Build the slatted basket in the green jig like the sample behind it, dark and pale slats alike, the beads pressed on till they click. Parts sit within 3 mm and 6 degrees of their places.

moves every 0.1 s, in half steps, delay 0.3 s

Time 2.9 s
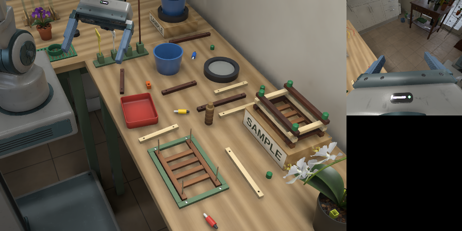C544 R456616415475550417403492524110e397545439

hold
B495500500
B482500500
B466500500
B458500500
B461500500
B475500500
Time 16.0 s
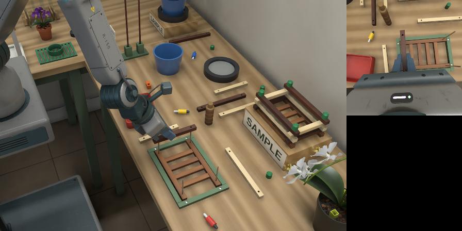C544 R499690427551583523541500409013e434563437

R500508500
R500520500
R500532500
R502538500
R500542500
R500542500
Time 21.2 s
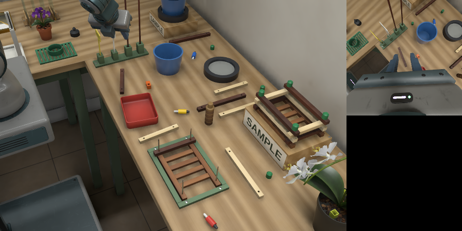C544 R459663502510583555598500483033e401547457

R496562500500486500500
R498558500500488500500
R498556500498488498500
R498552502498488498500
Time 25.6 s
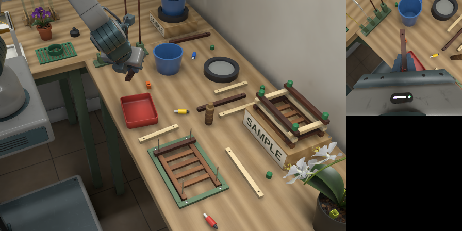C544 R474671472520583553594500465013e413550451

R556500391500530498500
R556500391498530498500
R556500391500530500500
R556500391500530500500
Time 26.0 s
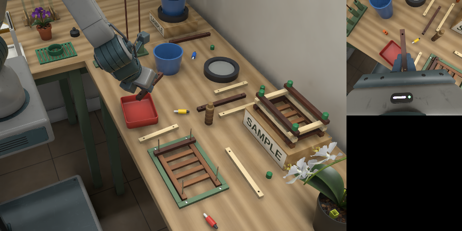C544 R485671450530583547584501446013e420553446

R554500391500530500500
R554498391498530500500
R556500391498530500500
R556504393500530498500
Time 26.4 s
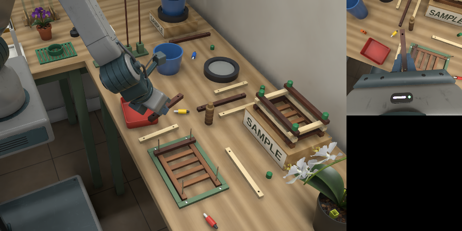C544 R496671428539583540571501430013e427558440

R551518397500528498500
R545532406500528498500
R534548432498522500500
R522554457498514500500
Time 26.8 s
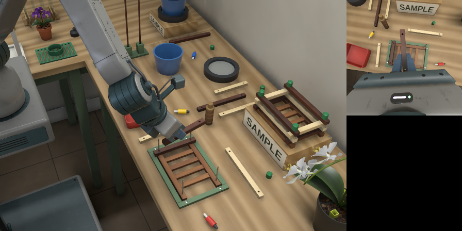C544 R507672406546583531555501417013e436565434

R511548481500508500500
R504534492
R500520498
R500510500
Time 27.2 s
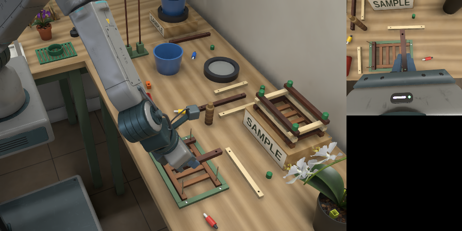C544 R513681393550583524544500410013e444573429

hold
R500502502
hold
hold
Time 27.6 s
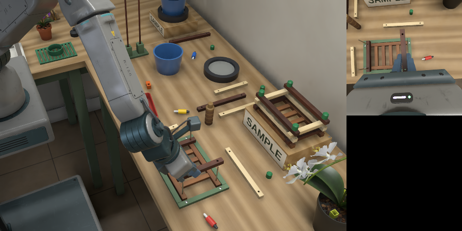C544 R514685392550583524543500410013e445575428

hold
R500502500500502500500
R502504502
R504508504500502500500
R506508504500502500500
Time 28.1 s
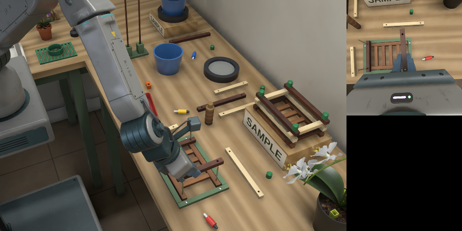C544 R514685392550583524542500409013e445575428

R504510504
R502512502e508508504
R500514500
R500512500
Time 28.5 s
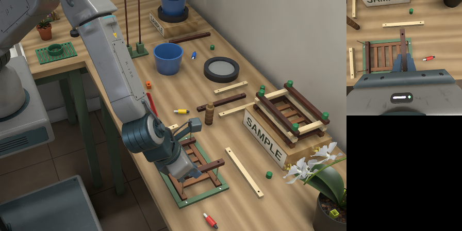C544 R515687393551583523541501409013e446575428

R500508500
R500506500
R500504500
hold
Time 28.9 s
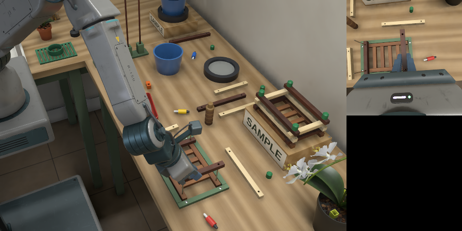C544 R515689393551583523541500409013e447577428

hold
R500510500
R500522500
R500534500
R500540500
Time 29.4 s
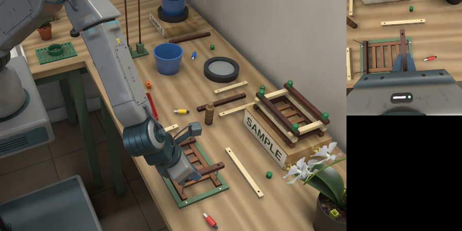C544 R515690393551583523541500409013e447578428

R500544500
R500542500
R500532500
R500520500
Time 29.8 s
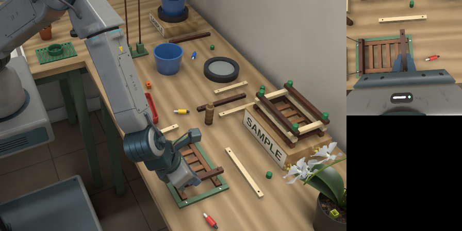C544 R515697393551583523541501409013e451582425

R500512500
R500506500
R500506500
R500506500500500500520
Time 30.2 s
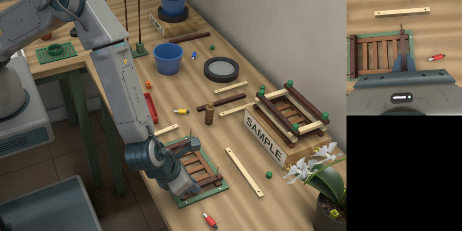C544 R515703393551583523541500409013e452585424

hold
hold
hold
hold
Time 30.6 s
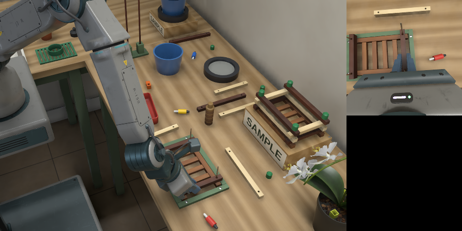C544 R515704393550583523541501409033e453585424

hold
R500484500
R500466500
R500434500
R500410502
R502392506
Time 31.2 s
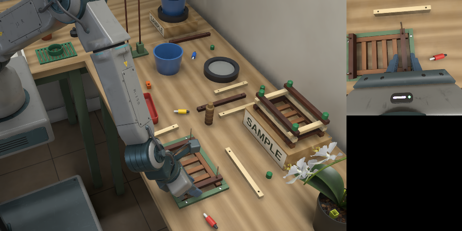C544 R515702393551583523541501409033e451583425

R507392520
R520414547
R534444578
R545474598500500500500
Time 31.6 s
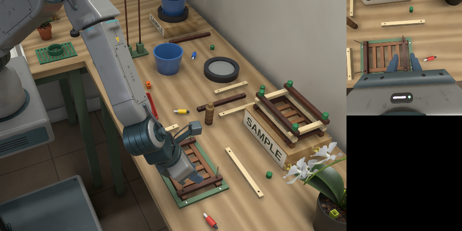C544 R515684394551583523541500409033e443572431

R549490607
R548498609
R548500611
R550500611
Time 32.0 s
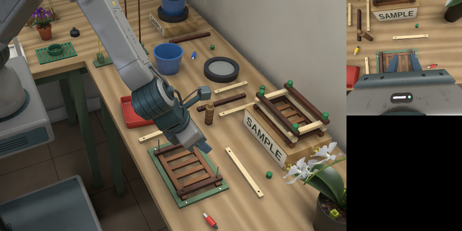C544 R522674410551583523541500409033e441568441

R548500611500498498500
R548500609
R548500609
R548502609
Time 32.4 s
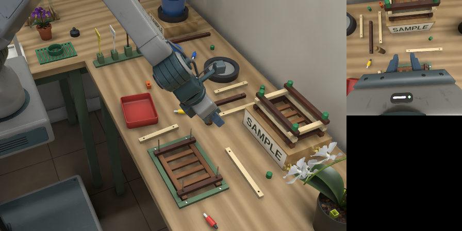C544 R532674432550583523541500409033e442569452

R546508609
R541530594
R534558578
R524572547
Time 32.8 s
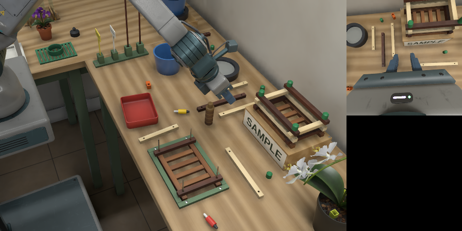C544 R542674454551583523542500409033e445573463

R513570525
R504554506
R500538502
R500522502
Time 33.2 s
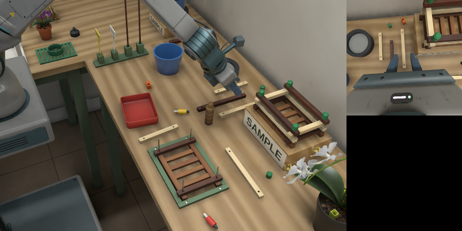C544 R548685467551583523542500409033e452582468

R500514500
hold
hold
hold
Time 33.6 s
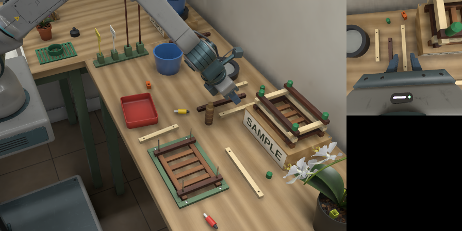C544 R548692468551583523542500409033e454585467

R512502507
R527508513
R543528520
R547546520500502500500
